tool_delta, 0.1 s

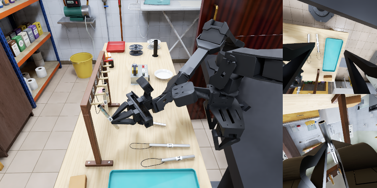R -90 429 424, -88 9 -46, 46 1 -89, 11. L 177 363 301, -1 100 -4, -10 -4 -99, 66. Camera 545, 0 61 79, 100 1 0

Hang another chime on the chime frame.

R515502510499495499490
